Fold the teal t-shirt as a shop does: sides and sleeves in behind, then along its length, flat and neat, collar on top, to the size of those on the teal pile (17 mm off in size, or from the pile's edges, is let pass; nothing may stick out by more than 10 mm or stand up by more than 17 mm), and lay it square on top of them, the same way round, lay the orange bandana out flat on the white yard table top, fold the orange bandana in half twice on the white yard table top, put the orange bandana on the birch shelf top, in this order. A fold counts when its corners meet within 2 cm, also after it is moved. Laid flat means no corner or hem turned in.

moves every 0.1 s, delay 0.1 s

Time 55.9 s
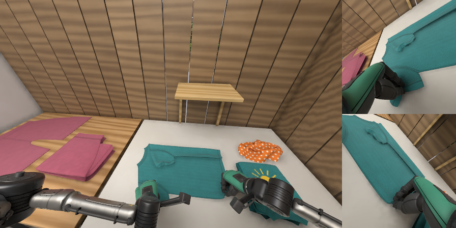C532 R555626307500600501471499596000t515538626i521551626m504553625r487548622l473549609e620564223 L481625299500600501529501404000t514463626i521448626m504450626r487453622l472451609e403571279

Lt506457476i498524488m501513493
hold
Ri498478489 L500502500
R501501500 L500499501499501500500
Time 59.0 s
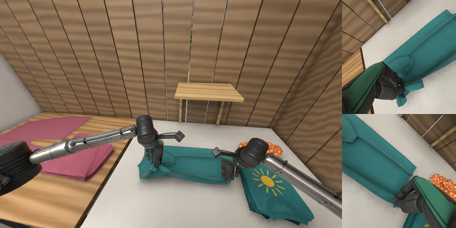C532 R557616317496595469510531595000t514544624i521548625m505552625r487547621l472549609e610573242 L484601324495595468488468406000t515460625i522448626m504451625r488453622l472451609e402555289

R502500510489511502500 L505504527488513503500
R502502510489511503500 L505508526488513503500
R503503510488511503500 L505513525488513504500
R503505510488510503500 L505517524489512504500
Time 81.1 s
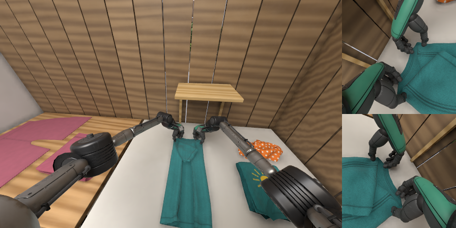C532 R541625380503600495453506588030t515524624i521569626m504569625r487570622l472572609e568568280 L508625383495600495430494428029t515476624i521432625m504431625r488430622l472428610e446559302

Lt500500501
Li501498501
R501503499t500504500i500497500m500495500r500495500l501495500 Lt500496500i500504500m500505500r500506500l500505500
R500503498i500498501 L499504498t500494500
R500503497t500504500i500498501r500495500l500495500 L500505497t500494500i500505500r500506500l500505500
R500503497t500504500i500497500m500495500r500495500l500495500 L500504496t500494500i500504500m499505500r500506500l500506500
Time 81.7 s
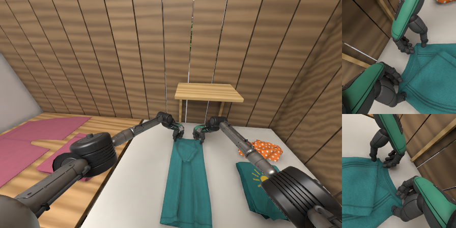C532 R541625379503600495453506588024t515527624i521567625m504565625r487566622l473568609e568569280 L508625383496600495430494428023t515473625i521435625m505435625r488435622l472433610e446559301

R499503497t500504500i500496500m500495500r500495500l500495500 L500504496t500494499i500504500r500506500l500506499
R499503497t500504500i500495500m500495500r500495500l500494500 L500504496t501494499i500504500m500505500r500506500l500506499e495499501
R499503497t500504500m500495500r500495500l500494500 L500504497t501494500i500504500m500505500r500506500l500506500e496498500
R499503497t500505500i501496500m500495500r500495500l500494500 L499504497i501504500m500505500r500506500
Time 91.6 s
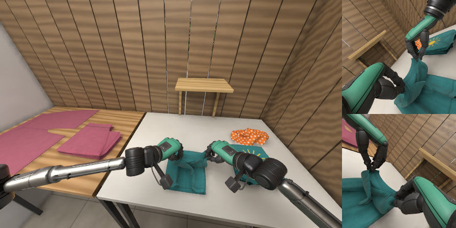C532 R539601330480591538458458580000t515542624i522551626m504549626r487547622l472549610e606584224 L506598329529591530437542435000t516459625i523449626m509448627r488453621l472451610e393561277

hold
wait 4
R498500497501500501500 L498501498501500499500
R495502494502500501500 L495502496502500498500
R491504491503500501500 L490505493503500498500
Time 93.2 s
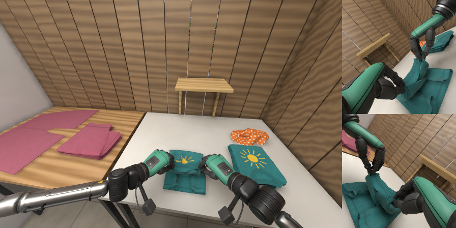C532 R531607319475584548461446575000t515542624i522551626m504549626r487547622l472549610e600589209 L497606321537584539441554440000t516459625i523449626m509448627r488453621l472451610e384562262

R497513485504500502500 L497515488503500496500
R500512487504500502500 L499513489503500497500
R501511489503500502500 L500511491503500498500
R501509491502500501500 L501509493502500498500
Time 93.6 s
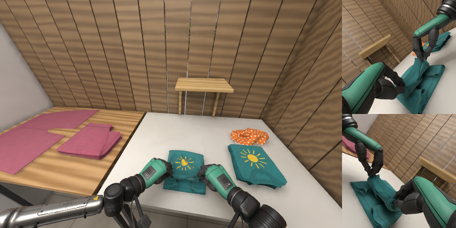C532 R529611313472581552462441571000t515542624i522551626m504549626r487547622l472549610e598590200 L495611317541581542444559442000t516459625i523449626m509448627r488453621l472451610e383565257

R501506494502500501500 L501506496502500498500
R501503497 L501503498
hold
L500500500
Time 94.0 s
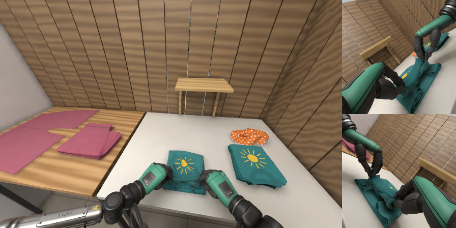C532 R529614311471579555463438570000t515542624i522551626m504549626r487547622l472549610e597589196 L495614315543579544445562444000t515459625i523449626m509448627r488453621l472451610e384567254

hold
hold
R500500499t505536480i497480490m501488493r500501500 Lt505461478i496520490m496513493l500499500
R500500499499500499500t503522489i498490495m500497496r500507501l499505500 L500500499499500501500t503475488i497510495m496506496r499494501l498493501
R500501498t501499498i499508500m500510499r499518502l499516501 L500501498t501502498i499493499m498491499r500489501l499484501
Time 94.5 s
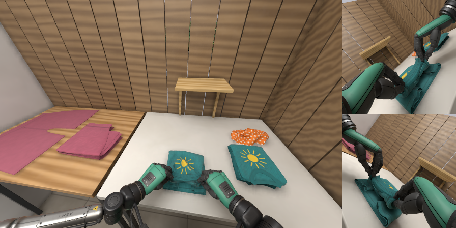C532 R529614311471579554463438570000t515542624i521552626m503549626r487547622l472549610e597589196 L495614315543579544445562443000t514455624i523449626m504448627r488453621l472451610e384567254

R500501497498500499500t500485500i500513499m500520501r500519500l499519501 L499501497499500502500t502518501i499485500m501485500r500485500l499482500
R500501496498500499500t500482501i499515500m501516500l501512500 L499501495498500502500t502522502i500484500m500489500r500484500l501489499
R500501495498500499500t500484502l501505499 L499501495498500502500t501518501i500488500m500491499r500491500l501494499
R499501494497500499500t500494500i500504500m501502499l501503499 L498501494498500502500t500506500i500496500m500497499r500495500l501496499
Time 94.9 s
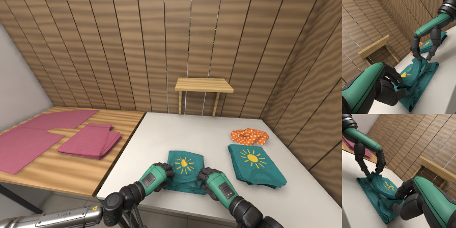C532 R529615309472581552462441571023t515529624i521566625m504567626r487567622l471567610e597589196 L495615313541581543444559442022t515472624i521434625m504435626r487435622l472434610e383567255

R500500493497500499500t500499500l501503499 L497501494498500502500
R500499493497500498500i500499500 L498500493498500502500i500501500
R500499492497500498500 L498499492497500502500t500499500
R500500491 L497499492497500502500
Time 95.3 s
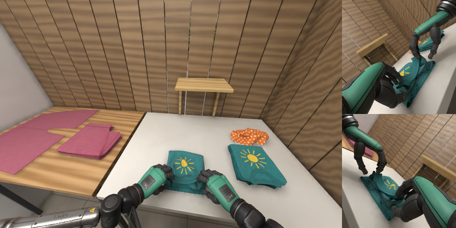C532 R529615306474583549461444574027t515526624i521568625m504568625r487567622l473570609e598588194 L494615311539583540442556441027t515474624i521432625m504433625r487433622l472430609e383565255

R500500490498500499500 L496499492498500502500
R501499490497500499500 L497499491498500502500
R501499490496500498500 L496499490498500503500
R502499491495500497500 L496499491496500504500
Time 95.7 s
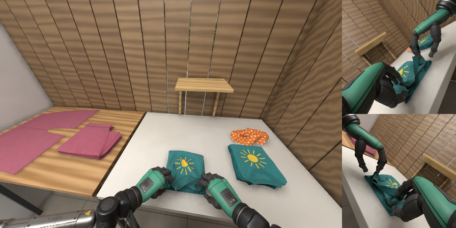C532 R530615302476585546460448576027t515526624i521567625m504568625r487567622l473570609e598586192 L493615307536585537441552438027t515474624i521432625m504433625r487433622l472430609e381563254

R502499491494500497500 L495499492495500505500
R503496492492500496500 L495496494493500506500
R504494492490500495500 L494494495492500508500
R505492494489499494500 L495493496492501508500
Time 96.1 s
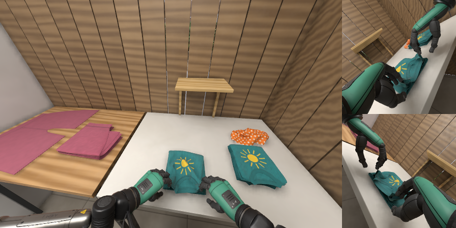C532 R531614299480590538458457580027t515526624i521567625m504568625r487567622l473570609e600584192 L491614304530590531437543435027t515474624i521432625m504433625r487433622l472430609e380560255

L497496497
L498498499498500502500
R500500500499500500500
hold
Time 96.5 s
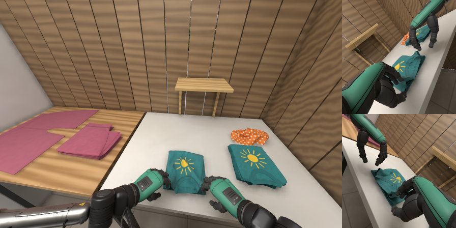C532 R532613297484594530456466583027t515526624i521567625m504568625r487567622l473570609e603583196 L489613303524594525435535433027t515474624i521432625m504433625r487433622l472430609e380557257

hold
hold
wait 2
R502498500500499500500 L500498501500503499500
R505497500501497500500 L501496502500505499500
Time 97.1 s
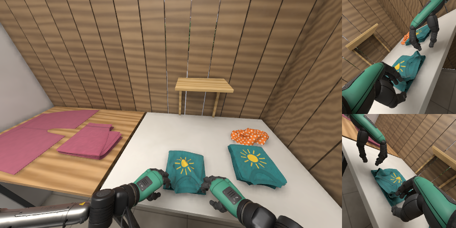C532 R532613297484594530456466583027t515526624i521567625m504568625r487567622l473570609e603583197 L489613303524594525435535433027t515474624i521432625m504433625r487433622l472430609e380557257

R509496500501494501500 L501493503501509499500
R512495501501492501500 L501491504501512498500
R515494502501490501500 L501489505500516498500
R516494502501489501500 L502489505500518498500
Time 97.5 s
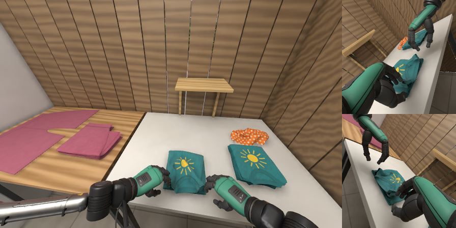C532 R536611297481594529449465578027t515526624i521567625m504568625r487567622l473570609e610576199 L489610304529593522427537443027t515474624i521432625m504433625r487433622l472430609e378553257

R516495502501489502500 L503491506501518497500
R516497503501489502500 L504494506501517497500
R513498502501491501500 L504496505500515497500e504485516
R511500502501493501500 L504497504500512498500e504485516
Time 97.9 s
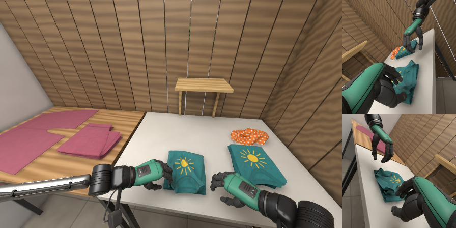C532 R542609298475593527438463569027t515526624i521567625m504568625r487567622l473570609e622557206 L491607306537592515416540463027t515474624i521432625m504433625r487433622l472430609e378547260

R509500501501494501500 L503498503500509499500
R509500502501494501500 L503498502500509499500
R511501502500494500500 L504499503501510499500
R512501503500493501500 L506499504501512498500
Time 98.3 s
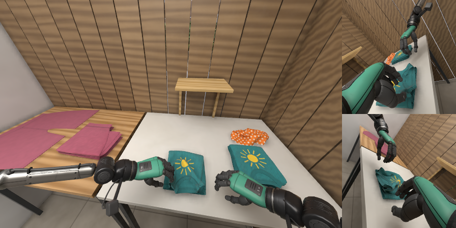C532 R546610299471592526433461563027t515526624i521567625m504568625r487567622l473570609e626546211 L493607307540591510413541475027t515474624i521432625m504433625r487433622l472430609e380543266

R514501504501492501500 L508499504500514498500
R515501505501490502500 L511498504500517497500
R516501505501489502500 L513498504501518497500
R515501505501489501500 L514498504501516497500
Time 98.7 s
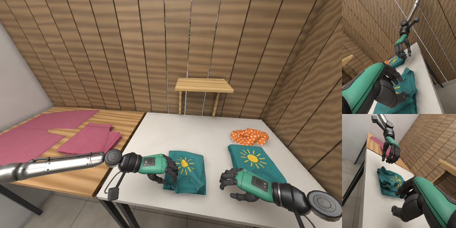C532 R551610301467592523426460554027t515526624i521567625m504568625r487567622l473570609e626545211 L496606308544590502411544494027t515474624i521432625m504433625r487433622l472430609e383547270

R513502504502491501500 L512498503501514497500
R510501503501493501500 L509499502500511498500
R507501502501495501500 L507500502500508499500
hold
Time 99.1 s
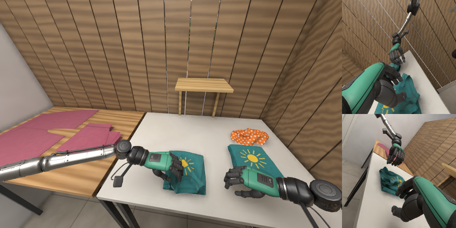C532 R556610302463591521421458544027t515526624i521567625m504568625r487567622l473570609e625552211 L501606309547588494412547510027t515474624i521432625m504433625r487433622l472430609e388552275

R501501501500499500500
R500500500
hold
hold
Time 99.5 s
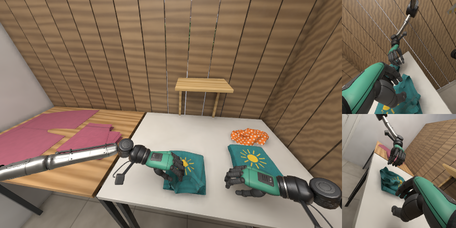C532 R557611302462590520420457543027t515526624i521567625m504568625r487567622l473570609e624554211 L502606310547588493413547512027t515474624i521432625m504433625r487433622l472430609e390553277

Lt504498501i500496501m500499500
Lt528485498i501476501m500487504r500494501l500499500
Lt547466485i503452492m500460503r498473502l497490500
Lt546449468i504442480m500432489r497445493l492474496
Lt520442457i504450472m501437480r496435478l489456483
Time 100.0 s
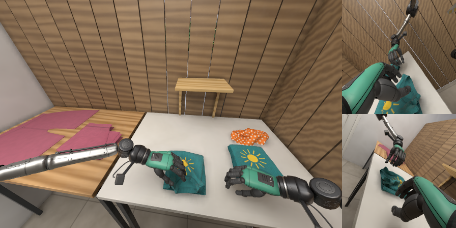C532 R557611302463591520420457543027t515526624i521567625m504568625r487567622l473570609e624553211 L501606310547588493413547512034t543461622i522408626m504417630r487424623l472427609e390553277

Lt495453463i502473481m501456475r497456478l492463481
Lt487472478i501488490r499480485l496476482
Lt490489492i501495495m500492492r499491491l499490490
Lt494497499m500497496l499495494
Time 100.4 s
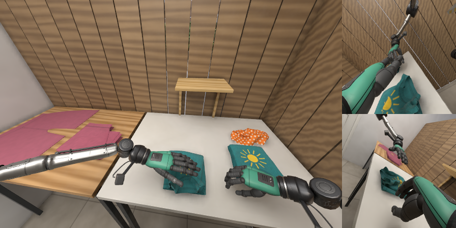C532 R557611302463591520420457543027t515526624i521567625m504568625r487567622l473570609e624553211 L501606310547588493413547512030t561400576i526359600m504350606r483361603l461382591e390553277

L501500504t497499500
L504501512r500499499
L508503523500500499500e513504513
L511505532e520507518
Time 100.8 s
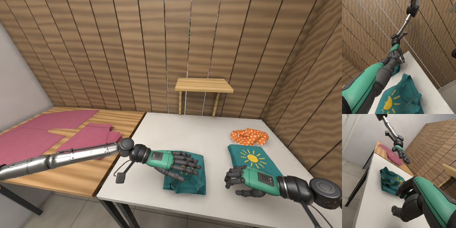C532 R557611302463591520420457543027t515526624i521567625m504568625r487567622l473570609e624553211 L502606312547588493413547512030t555396575i527356597m504347602r482355597l460378585e391554278

L513509540500500498500e526512520
L515513545500500498500e532516521
L515518546500500498500e536518521
L514520544501500498500
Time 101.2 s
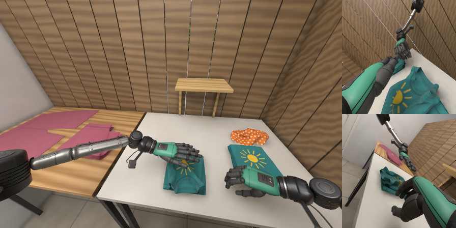C532 R557611302463591520420458543027t515526624i521567625m504568625r487567622l473570609e624553211 L507609327549587492414549512030t556396574i527356597m504347602r482355597l460377585e401558286

L513523538501500498500
L511525532500499498500e538522508
L509529525500499498500
L507533520
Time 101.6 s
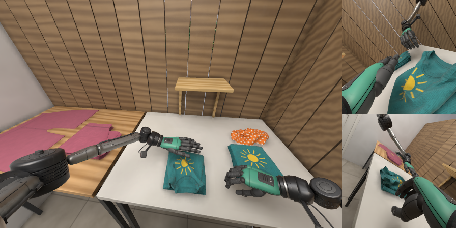C532 R557610302463591520420458543027t515526624i521567625m504568625r487567622l473570609e624553211 L513618342552585492416552512030t556396574i527356597m504347602r482355597l460377585e416566292

L506535514
L504534507
L501530503
L500524501
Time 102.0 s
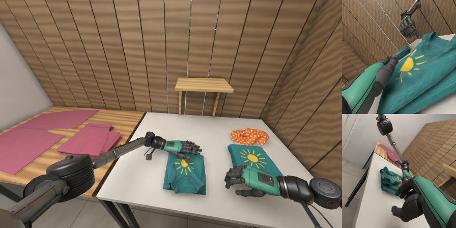C532 R557611302463591520420458543027t515526624i521567625m504568625r487567622l473570609e624553211 L515631348553585492416553512030t556396574i527356597m504347602r482355597l460377585e431573292

L499517501
L500512500500500500500
L499509500
L500507500
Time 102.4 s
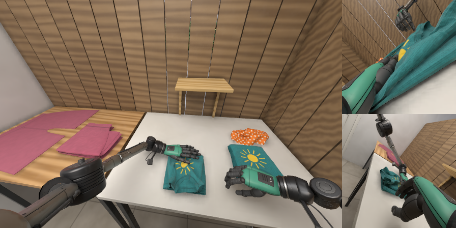C532 R557611302463591520420458543027t515526624i521567625m504568625r487567622l473570609e624553211 L515639349553585492416553512030t556396574i527356597m504347602r482355597l460377585e437575292

hold
hold
hold
hold
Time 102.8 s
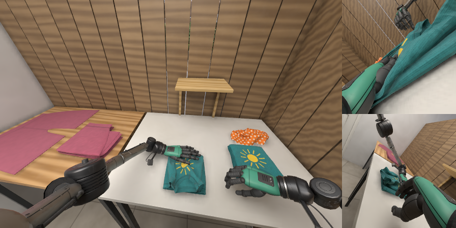C532 R557611302463591520420457543027t515526624i521567625m504568625r487567622l473570609e624553211 L515641349552585492416553512030t555396574i527356597m504347602r482355597l460377585e439575292

hold
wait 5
L500504499500500501500
L500506499501500502500
L501507499501500503500
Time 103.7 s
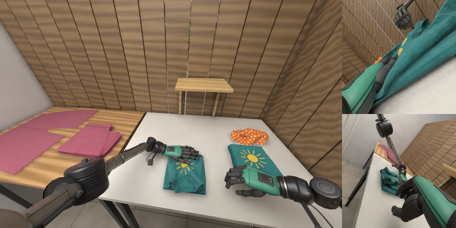C532 R557611302463590520420457543027t515526624i521567625m504568625r487567622l473570609e624553211 L515641349551585493415552512030t555396574i527356597m504347602r482355597l460377585e439575292

L501507499501500503500
L501507499
L501507499500500501500
hold
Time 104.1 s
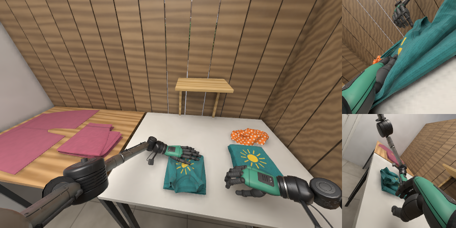C532 R557611303463591520420457543027t515526624i521567625m504568625r487567622l473570609e624553211 L515641349549587493414549512030t556396574i527356596m505346601r482355597l460377585e439575293

hold
Li500501501m500501501
hold
Lm499501502
Lt499501502i499501501
Lt498501502
L501505499t498500502
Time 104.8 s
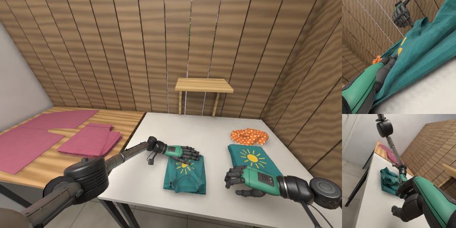C532 R557611303463590520420457543027t515526624i521567625m504568625r487567622l473570609e624553211 L515641349549587493414549512030t556396574i527357597m504346602r482355597l460377585e439575293

L501499499t498500501
L501491499t498500501
L501479500m500501501
L500469500t499500500i501500500
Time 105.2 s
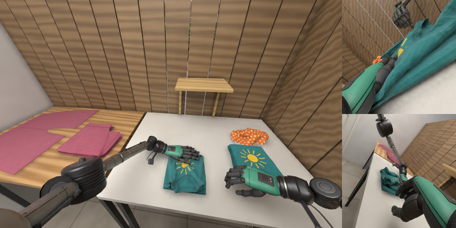C532 R557611302463591520420457543027t515526624i521567625m504568625r487567622l473570609e624553211 L515640349548587493414549512029t553396575i526357597m504347603r482355597l460377585e436575292

L496464498500500501500t501500500m501500499
L493466495t503500499
L487468491m500499499
L481470487500500500500e463486494
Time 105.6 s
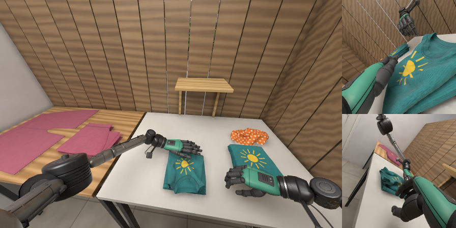C532 R557611302463590520420457543027t515526624i521567625m504568625r487567622l473570609e624553211 L514627348547588493413548512029t554396575i527357597m504348603r482355597l460377585e426570293

L475472484e460484491
L474476482
L477483484
L483489488
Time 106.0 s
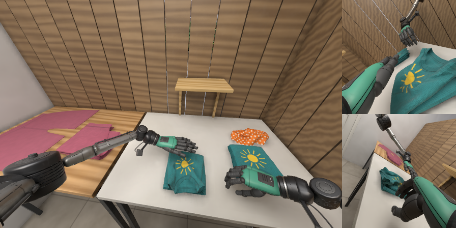C532 R557611302463590520420457543027t515526624i521567625m504568625r487567622l473570609e624553211 L505616342547588494413547512029t555396574i527357597m504347602r482355597l460377585e411565289

L491495493
hold
hold
R499500500 L500500500500500501500
